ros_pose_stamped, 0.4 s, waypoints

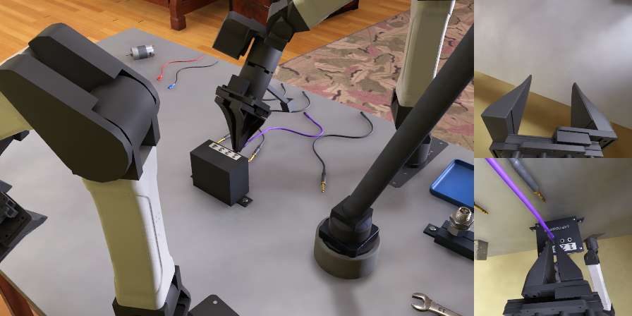R 278 -30 62, -8 66 -74, -99 -12 0, 7. L 346 351 120, 41 -43 -81, -91 -20 -36, 75. Camera -266 472 604, 58 -53 -61, -69 -72 -3
right_pose: {position: {x: 0.2783, y: -0.0300, z: 0.0619}, orientation: {x: -0.699, y: 0.620, z: 0.267, w: 0.238}}
right_gripper: {position: 0.0067}
left_pose: {position: {x: 0.3456, y: 0.3508, z: 0.1198}, orientation: {x: 0.710, y: -0.631, z: 0.311, w: 0.026}}
left_gripper: {position: 0.0750}

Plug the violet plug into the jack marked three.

right_pose: {position: {x: 0.2780, y: -0.0256, z: 0.0613}, orientation: {x: -0.698, y: 0.617, z: 0.270, w: 0.242}}
right_gripper: {position: 0.0000}
left_pose: {position: {x: 0.3455, y: 0.3509, z: 0.1198}, orientation: {x: 0.711, y: -0.631, z: 0.311, w: 0.026}}
